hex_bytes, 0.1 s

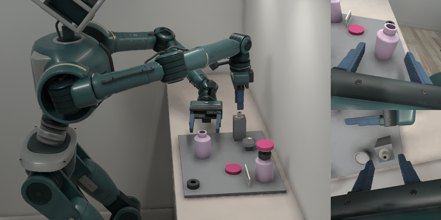R 214 780 1687, 1 100 -1, -1 1 100, 46. L 93 849 1640, -13 26 -96, -99 1 14, 76. Base. Camera 928, -2 43 90, 100 4 0

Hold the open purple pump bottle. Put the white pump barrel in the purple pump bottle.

7FC7F982080080080093F7F98038318008008004F2800800800
